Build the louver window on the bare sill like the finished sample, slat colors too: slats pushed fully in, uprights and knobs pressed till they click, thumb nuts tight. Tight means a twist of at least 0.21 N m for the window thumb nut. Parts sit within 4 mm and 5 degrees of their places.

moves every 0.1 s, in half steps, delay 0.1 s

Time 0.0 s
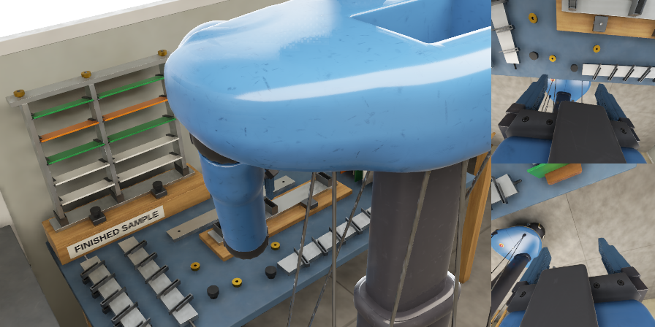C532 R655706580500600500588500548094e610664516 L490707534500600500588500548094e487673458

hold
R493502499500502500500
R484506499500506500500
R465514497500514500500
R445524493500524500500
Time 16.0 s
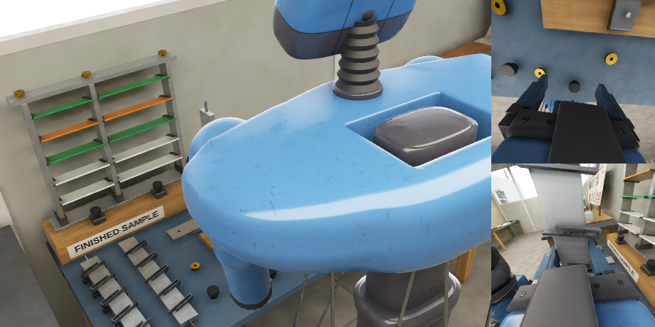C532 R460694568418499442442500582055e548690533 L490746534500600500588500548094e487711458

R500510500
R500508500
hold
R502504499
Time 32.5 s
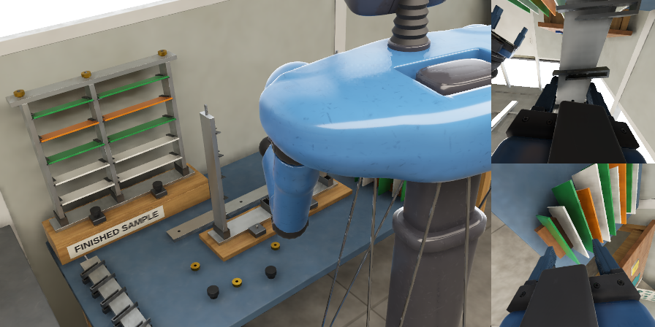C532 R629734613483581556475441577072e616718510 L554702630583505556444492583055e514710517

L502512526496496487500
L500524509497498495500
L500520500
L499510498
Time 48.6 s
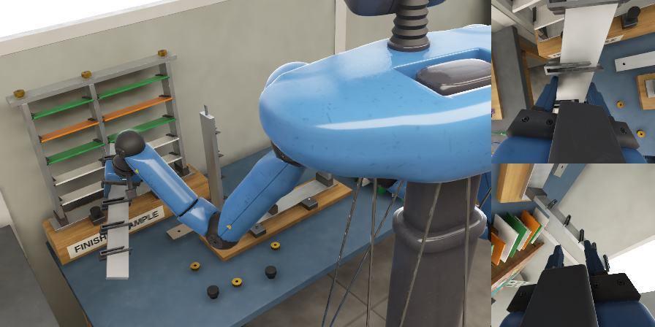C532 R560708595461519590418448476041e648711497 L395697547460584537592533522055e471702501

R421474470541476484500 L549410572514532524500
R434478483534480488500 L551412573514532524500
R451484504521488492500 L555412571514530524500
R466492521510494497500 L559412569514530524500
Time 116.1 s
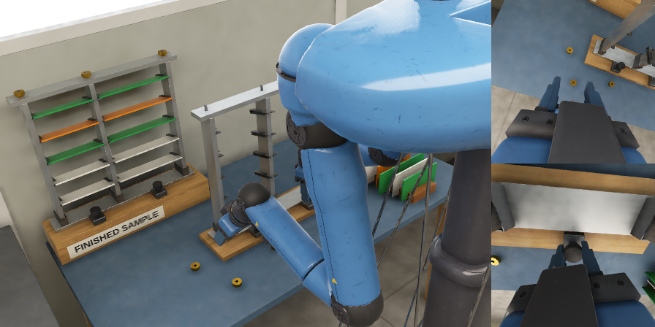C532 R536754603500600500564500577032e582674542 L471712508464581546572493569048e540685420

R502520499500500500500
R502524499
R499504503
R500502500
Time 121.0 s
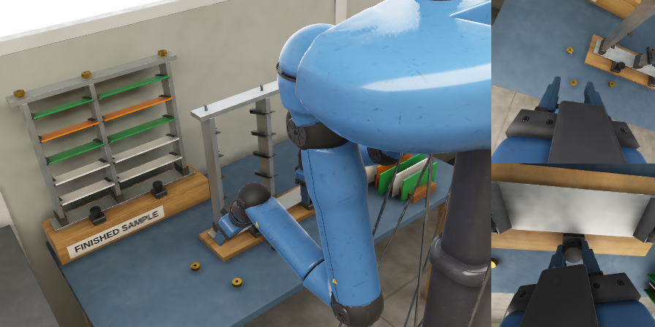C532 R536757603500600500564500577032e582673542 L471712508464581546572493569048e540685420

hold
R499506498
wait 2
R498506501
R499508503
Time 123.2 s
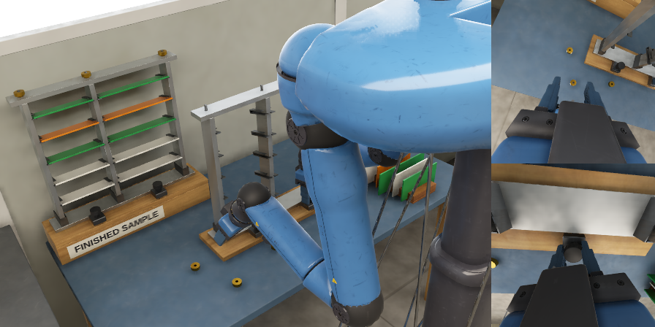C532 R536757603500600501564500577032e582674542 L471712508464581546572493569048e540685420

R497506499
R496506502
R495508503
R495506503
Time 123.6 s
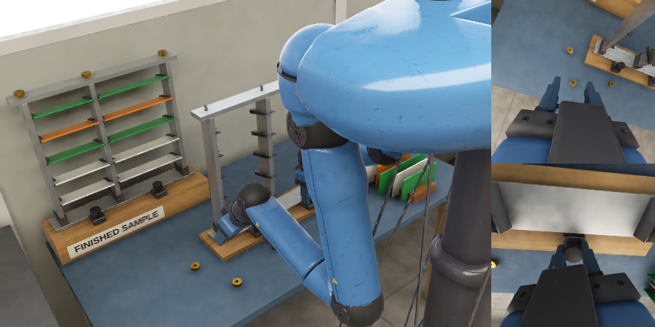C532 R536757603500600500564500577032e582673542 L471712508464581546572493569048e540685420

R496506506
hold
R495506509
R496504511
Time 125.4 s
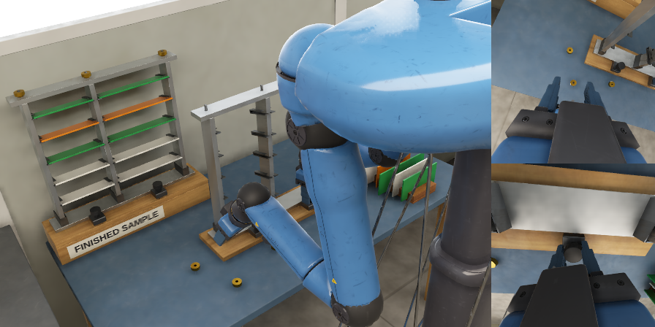C532 R536757603499600501564500577032e583674542 L471712508464581546572493569048e540685420

R509508491
R510508488
R511508486
R511510486
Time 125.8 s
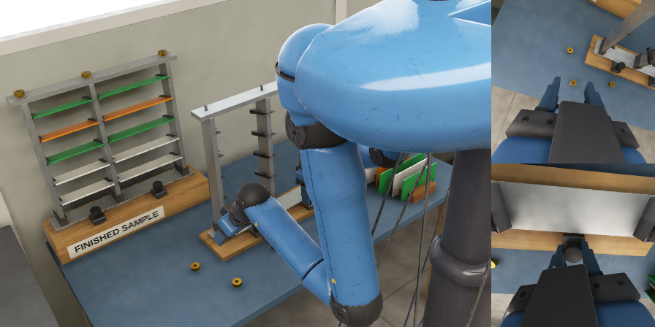C532 R536757603499600502564500577032e583675541 L471713508464581546572493569048e540685420

R508510489
R502498499500500500500
hold
hold
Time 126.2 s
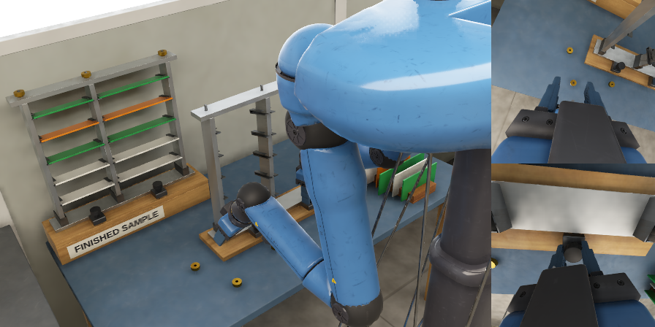C532 R536757603498600502564500577032e583675541 L471712508464581546572493569048e540685420

hold
hold
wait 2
R502500499498500496500
R502504499496500497500
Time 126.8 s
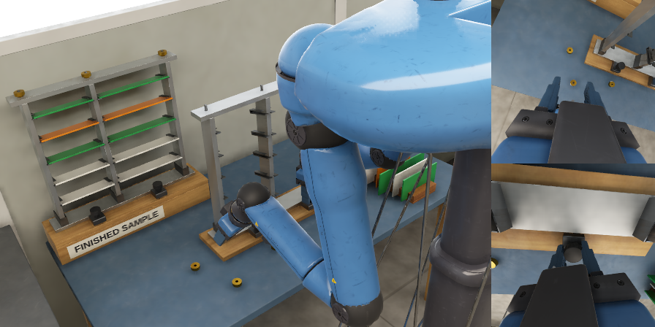C532 R536757603498600502564500577032e583675540 L471712508464581546572493569048e540685420

R502506499496500497500
R502506499
hold
R502508499
R502512499
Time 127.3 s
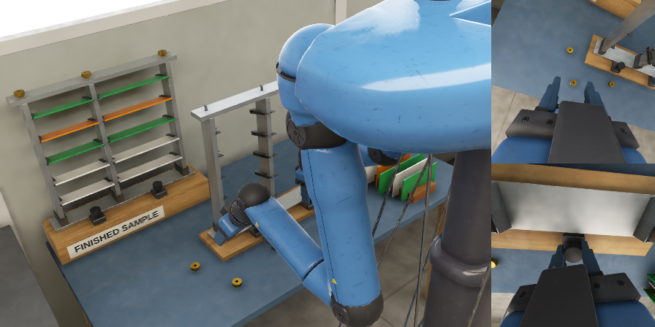C532 R536757603500600500564500577032e582674542 L471712508464581546572493569048e540685420

R502514499
R502516499
R502520499
R502522499
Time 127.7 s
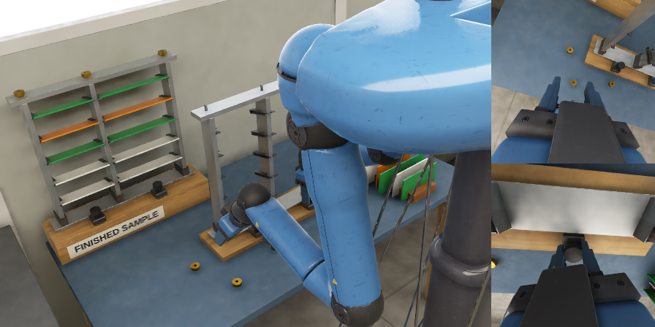C532 R536757603500600501564500577032e582673543 L471712507464581546572493569048e540685420

R499502503
R501502502
hold
hold
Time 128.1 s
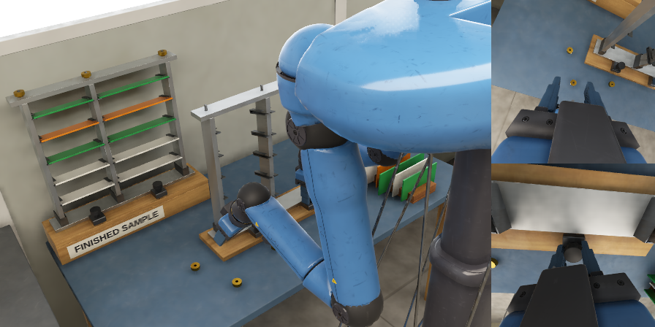C532 R536757603500600500564500577032e582674542 L471712508464581546572493569048e540685420

hold
hold
R502500499
R502498499
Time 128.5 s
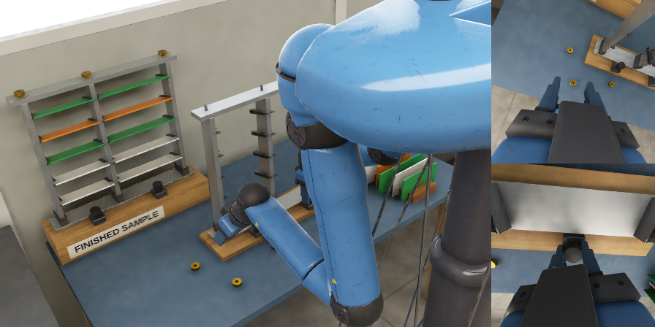C532 R536757603500600500564500577032e582673542 L471712508464581546572493569048e540685420

R502496499
R502494499
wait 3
R500498500
R502500499500500500516
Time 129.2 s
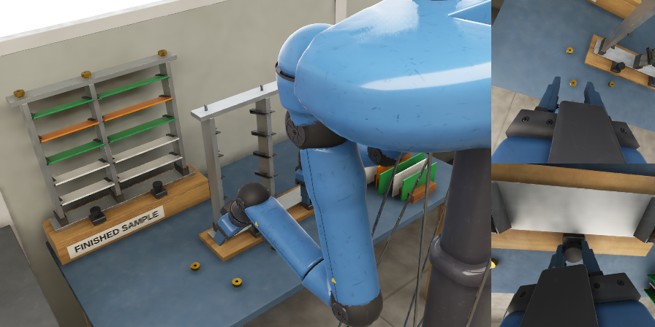C532 R536757603500600500564500577032e582674542 L471712508464581546572493569048e540685420

hold
R502502499
hold
hold
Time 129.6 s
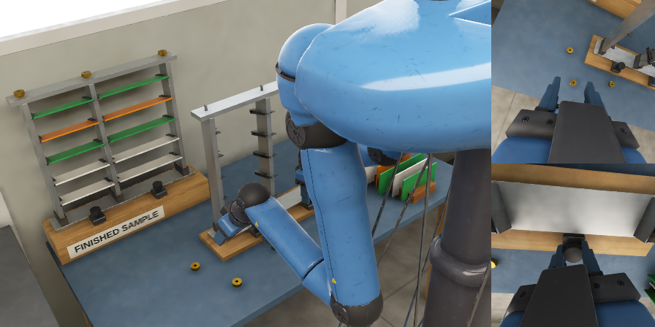C532 R536757603500600500564500577032e582674542 L471712508464581546572493569048e540685420

hold
R500496500 L498502501
R500486500 L494508505
R500476500 L486516513
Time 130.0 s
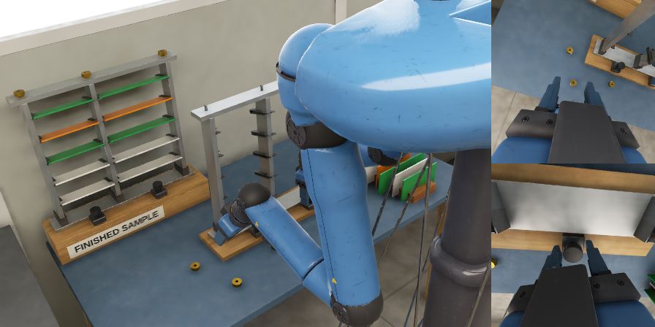C532 R536757603500600500564500577048e582674542 L471713508464581546572493569048e540685420

R500466500 L475532526498500501500
R504458498503500501500 L462548536
R511460490507502505500 L449562550497500504500
R522466480512502510500 L440572559497500504500
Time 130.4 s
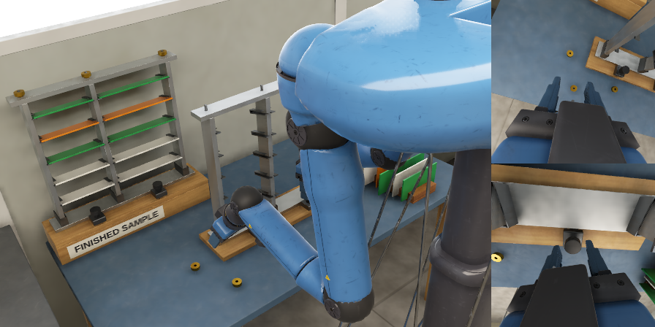C532 R536750603499600501564499577048e584676539 L465720514464582545572494569048e536686426

R534464470518502514500 L437576562496500502500
R545458460523504515500 L436576560496500502500
R556452450528504520500 L439578557497500504500
R563446442531504523500 L444578554497500504500
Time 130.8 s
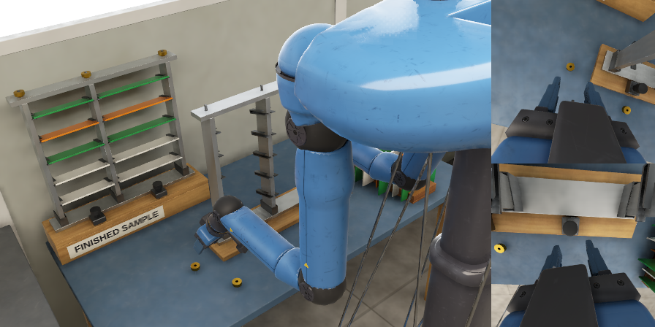C532 R542742598491599512566497575048e597685523 L453735526463582543572496569048e524688440

R568440438533506522500 L457570543496500502500
R568438438530506521500 L469562528
R561446443527504518500 L485556514
R550454453523504515500 L495548504
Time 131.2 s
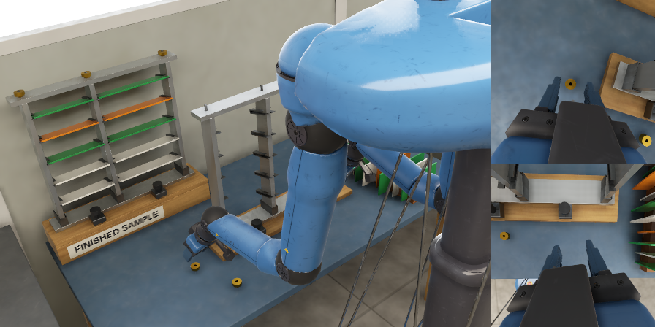C532 R558728583475589537570490571048e617688496 L441753537461583541572499569048e514687453

R533468468516502510500 L502530499
R520480481510502506500 L502514499
R510490493
hold
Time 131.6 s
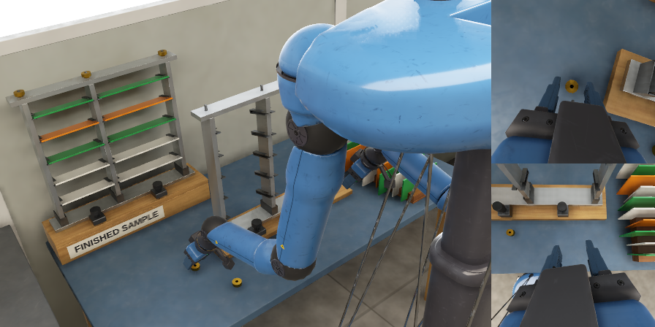C532 R565721576469582548572487568048e626684480 L441760537461583541572499569048e512686455

L500500500
hold
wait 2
R502502499
hold
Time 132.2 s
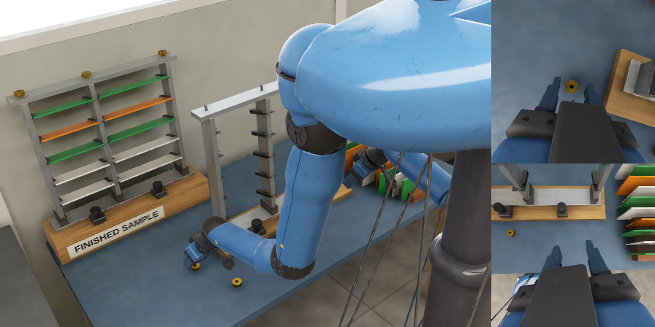C532 R566720575469581549573487567048e627684479 L441760538461583541572499569048e512686455

hold
hold
L500506500499500503500
L498516501
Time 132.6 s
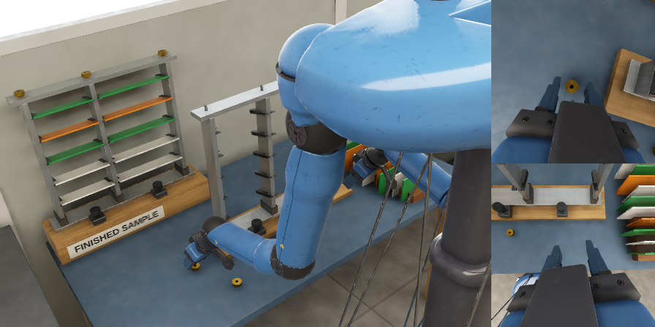C532 R566720575469581549573487567048e627684479 L441760538461583541572499569048e512686455

L498522501
L500522500
L500516500501502502500
L500510500
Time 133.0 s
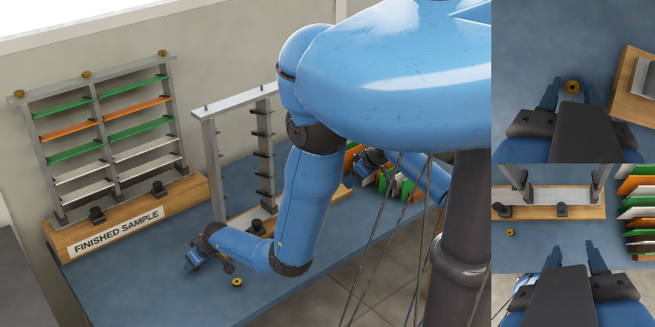C532 R566720575469581549573487567048e627684479 L441765538460582541572500569048e511686456

L501504497500500500500
hold
L500500500500500500460
L498500501500500500460
L500500500500500500460
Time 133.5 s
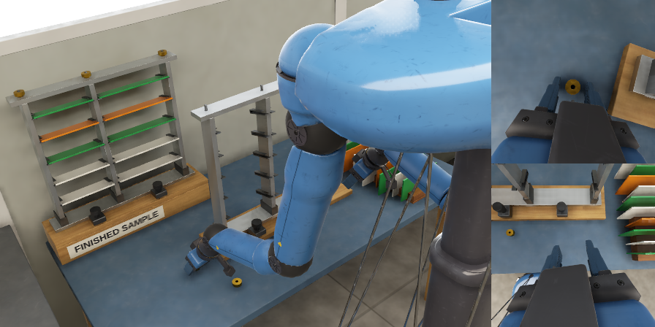C532 R566720575469581549573487567048e627684479 L441766538460582541573501569048e511686457

hold
L500500500500500500460
L500500500500500500471
hold
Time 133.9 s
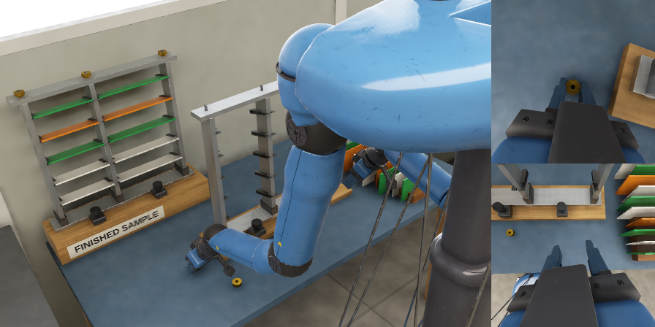C532 R566720575469581549573487567048e627684479 L441766538460582541573500569028e511686457

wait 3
L500490500
L501476502
L504462503
L506450508500502500500
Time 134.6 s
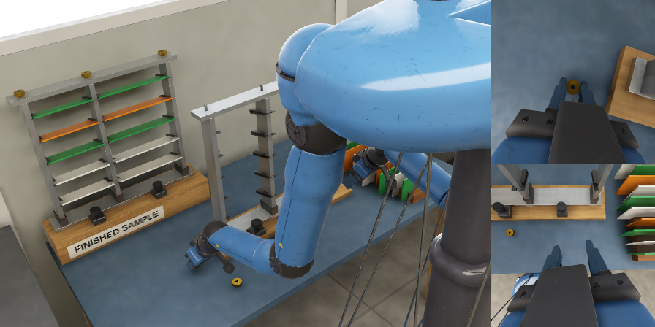C532 R566720575469581549573487567048e627684479 L441764538460582541573500569028e511686456

L517436521500506500500
L527428532500508500500
L527430533498508501500
L525440528498508501500
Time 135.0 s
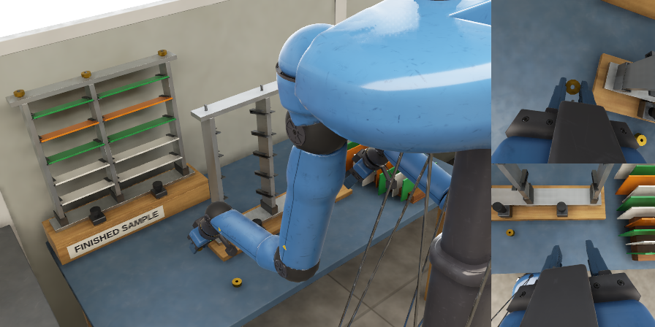C532 R566720575469581549573487567048e627684479 L445748543462582543576501566028e514687454

L517458521
L511474513502502499500
hold
L501498502500502500500
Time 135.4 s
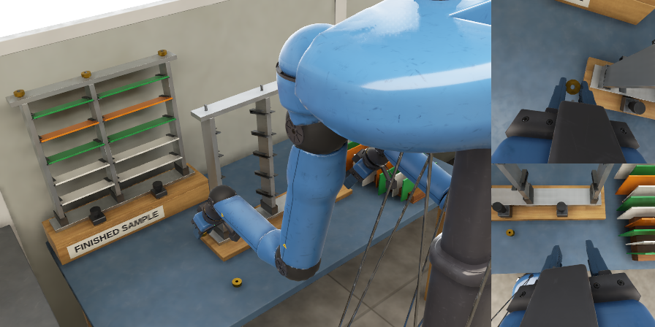C532 R566720575469581549573487567048e627684479 L449740547463582544577501563028e515687454

hold
L500498500
B500499501
B499495508
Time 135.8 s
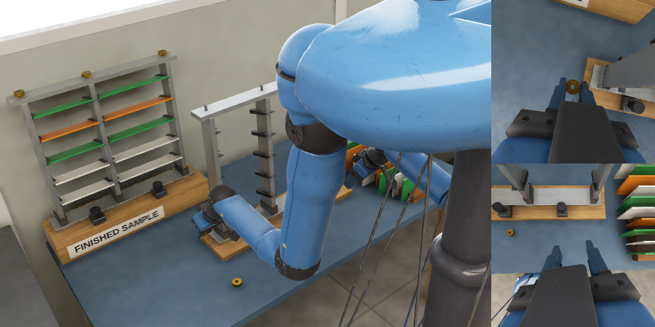C532 R566720575469581549573487567048e627684479 L449740547464582544578501563028e514687454

B498486520
R503500501 B498476534
B498468547
B498461557
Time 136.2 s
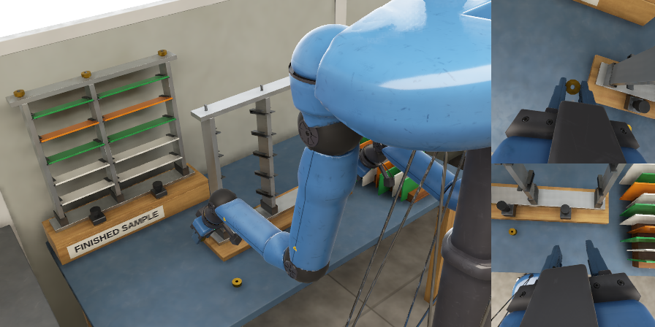C532 R563720577465581547567487573048e630684485 L448740540461582541573501569028e520687453

B497456564
B497453569
B498452571
B498453569
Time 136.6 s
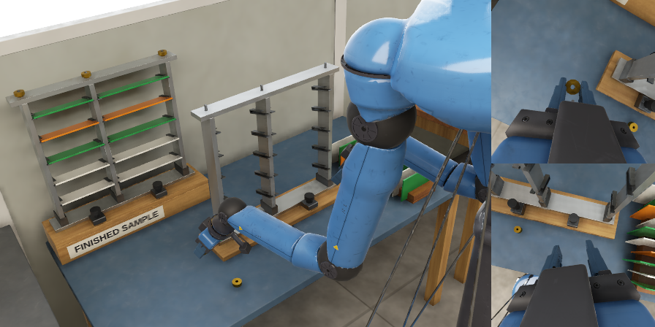C532 R556720583456581539551487585048e639684505 L451740523453582532558501582028e537687453

B498456564
B498462557
B498469547
B498478534
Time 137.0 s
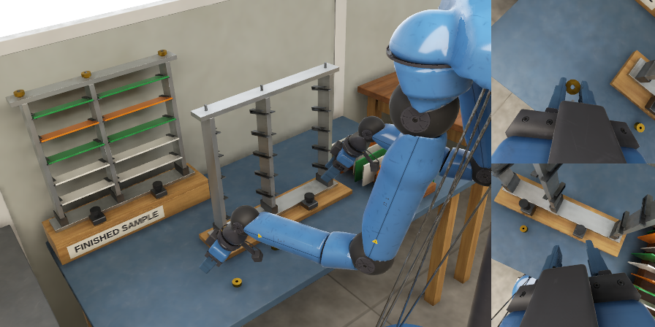C532 R548721587450581531536487592048e644684527 L455740510448582524543501590028e554687455

B498487519
hold
hold
hold
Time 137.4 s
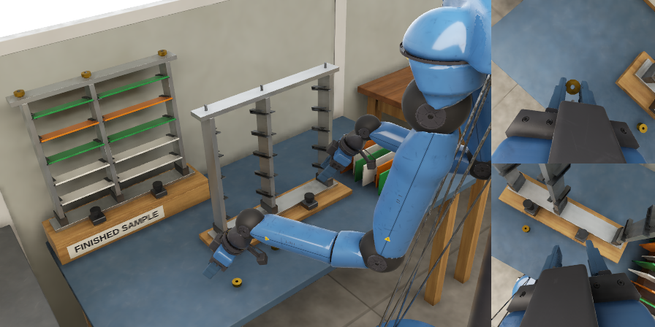C532 R545721588448581527530487595048e645684534 L457740504446582520537501593028e560687457

hold
hold
L498490505
L494478510
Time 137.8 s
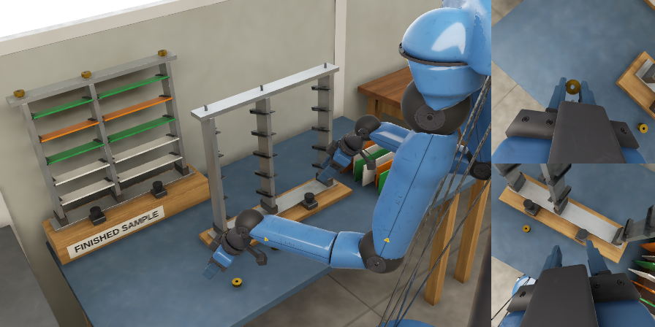C532 R545721587448581527530487595048e645684534 L457740504447582520537501593028e560687457

L485460519500502500500
L478442528501504502500
L477422540501504502500
L476408547498506501500
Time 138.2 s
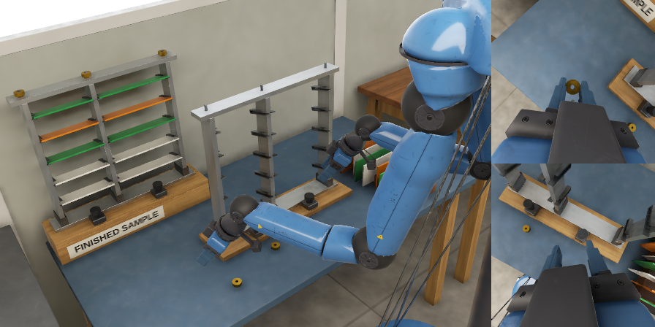C532 R545720587448581527530487595048e645684534 L454729509446582521538501592028e556686459

L475402553498506501500
L475400553501506502500
L476400552501506502500
L477400549499506503500
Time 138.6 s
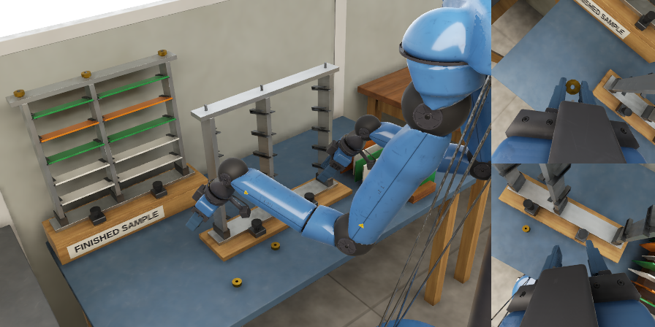C532 R545721587448581527530487595048e645684534 L448708521446581524543502590028e547682466

L477396549499506503500
L478396546501506502500
L480396545500506500500
L484396545500506500500
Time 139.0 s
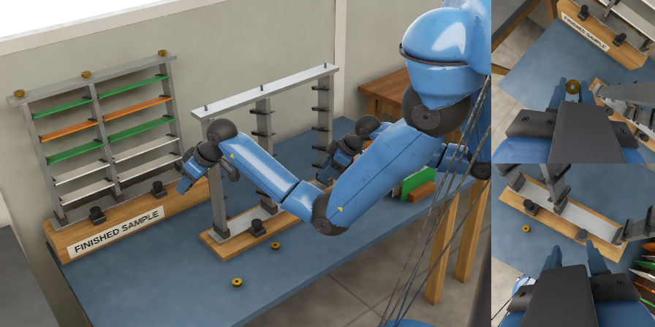C532 R545720587448581527530487595048e645684534 L443685532446580526546503588028e535675476

L490396547500506500500
L498396550502506499500
L509400556502506499500
L519404562501508497500
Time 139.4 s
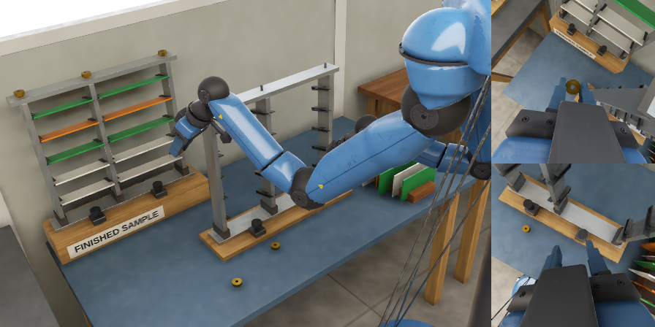C532 R545721587448581527530487595048e645684534 L442664541448580528550502587028e525663486

L533412568501510497500
L543420570501512497500
L552432570501512497500
L556446568501514497500
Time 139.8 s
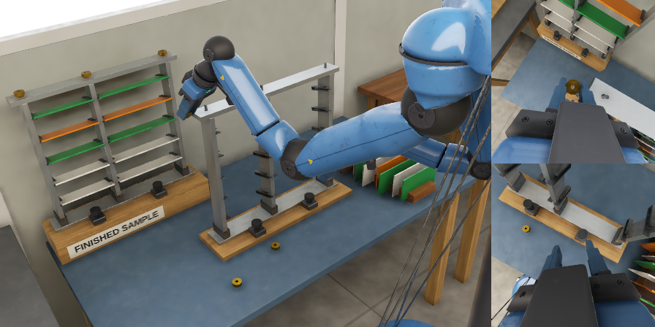C532 R545721587448581527530487595048e645684534 L450643558452581533557501582028e521651498

L551466558499512498500
L542484544500510500500
L526510525
L509528509
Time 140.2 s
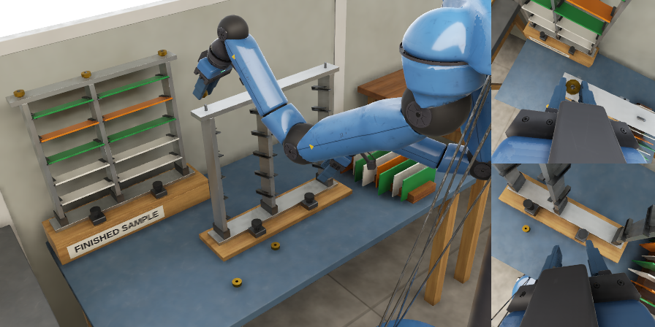C532 R545721587448581527530487595048e645684534 L460637570455582537564501577028e523646506

L501524502
L500510500
L502502499
L502500499
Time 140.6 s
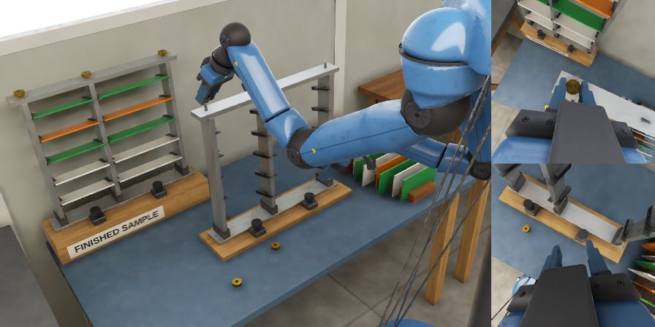C532 R545720587448581527530487595048e645684534 L461641570456582537564500577028e525648505

hold
hold
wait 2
L499498498
hold
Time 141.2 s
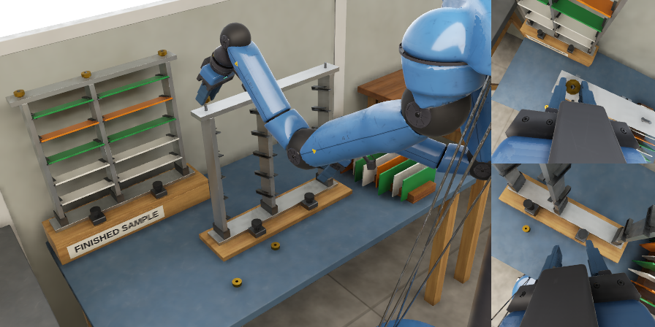C532 R545720587448581527530487595048e645684534 L461641570456582537564500577028e525649505

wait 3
L499500498
L499502498
L499504498499500498500
hold
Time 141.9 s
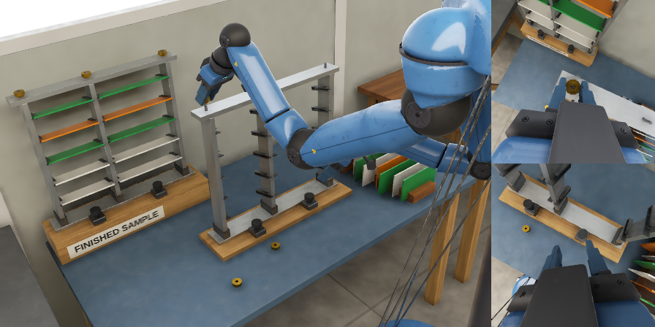C532 R545720587448581527530487595048e645684534 L460642570455582537564500577028e525649505

L502502499
L502506499
L500510500
L500510500
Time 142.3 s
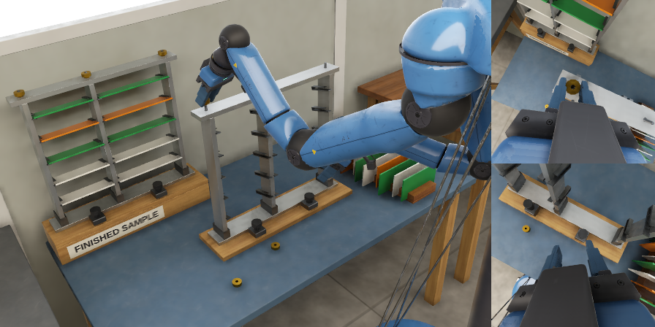C532 R545721587448581527530487595048e645684534 L460643570456582536564500577028e525649505

L502510499
L502510499
L500510500
L500508500
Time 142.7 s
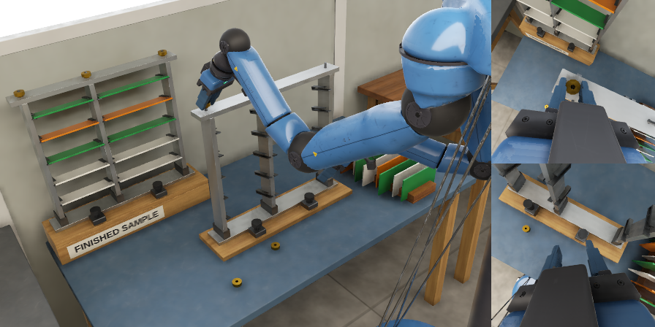C532 R545721587448581527530487595048e645684534 L460645570456582536564500577028e526651504

hold
hold
L499500498
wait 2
L499500498500500500514
hold
